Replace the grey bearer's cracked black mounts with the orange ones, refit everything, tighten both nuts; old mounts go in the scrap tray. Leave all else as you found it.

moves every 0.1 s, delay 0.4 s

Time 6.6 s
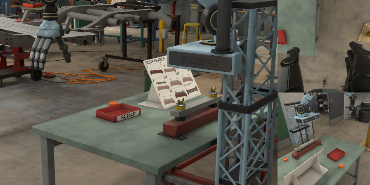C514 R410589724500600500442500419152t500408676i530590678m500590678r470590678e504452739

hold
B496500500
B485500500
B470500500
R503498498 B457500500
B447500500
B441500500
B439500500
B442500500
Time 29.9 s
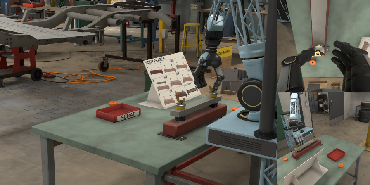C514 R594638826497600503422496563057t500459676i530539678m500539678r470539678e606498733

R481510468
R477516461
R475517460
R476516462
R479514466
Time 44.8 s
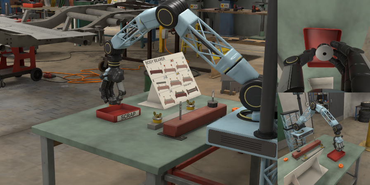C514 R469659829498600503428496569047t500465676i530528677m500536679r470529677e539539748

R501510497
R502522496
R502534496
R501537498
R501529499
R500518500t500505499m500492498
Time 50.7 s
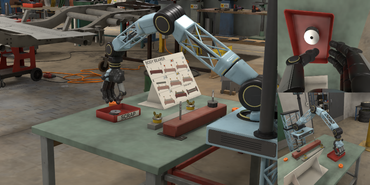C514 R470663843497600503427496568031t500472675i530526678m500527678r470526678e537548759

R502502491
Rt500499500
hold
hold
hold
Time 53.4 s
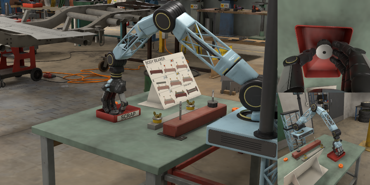C514 R471673830497600503428496570053t500463676i530533678m500539678r470533678e536544752

R500471509
R500481519499499500500
R499491535499498500500e498514520
R499496549500498500500
R498499556500498500500
R498499557500498500500
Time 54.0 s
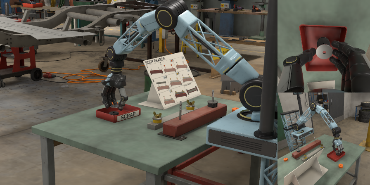C514 R471665831497600503428495570053t500463676i530532678m500539678r470532678e539541751

R499499557500497500500
R498499556500497501500
R498499552501498501500
R499499546501498501500
R498499538
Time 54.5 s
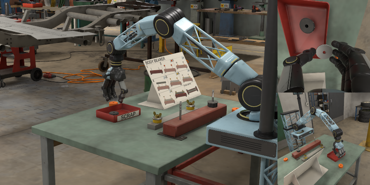C514 R470662855498600502426497567053t500463676i530532678m500539678r470532678e537553767

R499500532500499501500
R499500523
R500500514501499501500
R500499507
R500499502
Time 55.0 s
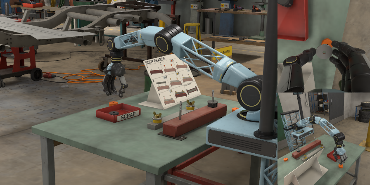C514 R469661881498600502423497564053t500463676i530532678m500539678r470532678e540575788

R500500501500500500500
hold
hold
hold
hold
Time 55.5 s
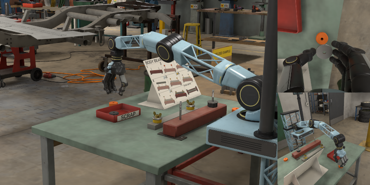C514 R469661888497600503422496563053t500463676i530532678m500539678r470532678e542585795

R497506492
R494514485
R493523482
R494528485
R497523491
R499514496t500504499m500494499
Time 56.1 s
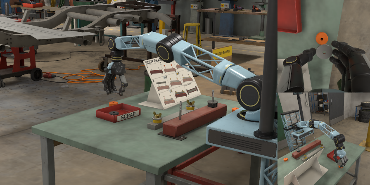C514 R469662887497600502422496563053t500463676i530532678m500539678r470532678e541584794

R500506499t500501500m500498500
R500502500t500499500m500501500
Ri500501500r500501500
R500501500t500499500i500502500m500501500r500502500
Rt500499500m500501500
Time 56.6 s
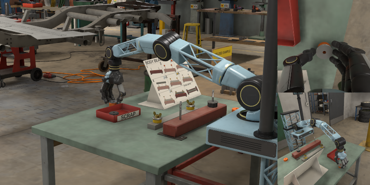C514 R466674881497600502422496563053t500463676i530532678m500539678r470532678e538582790

Rt500496500i500504500m500503500r500504500
Rt500492500i500508500m500506500r500509500
Rt500494500i500508500
Rm500503500
Rm500499500
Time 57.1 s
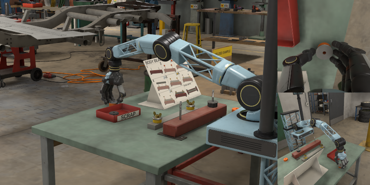C514 R466675881497600503422496563056t500461676i530534678m500540679r470533678e538582790

hold
Rm500497500
hold
hold
R500504501
R499508501t500502499i500498500m500498499r500498500
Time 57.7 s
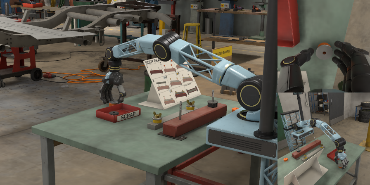C514 R466675881497600503422496563065t500455676i530542678m500544679r470542678e538582790

R499507501t500506499i500495500m500494499r500495500
Rt500509500i500492500m500491500r500492500
Rt500511500i500489500m500489500r500489500
Rt500511500i500488500m500488500r500488500
R500501500t500500499i500501500m500501500r500501500
Rt500501499i500503500m500500499r500503500
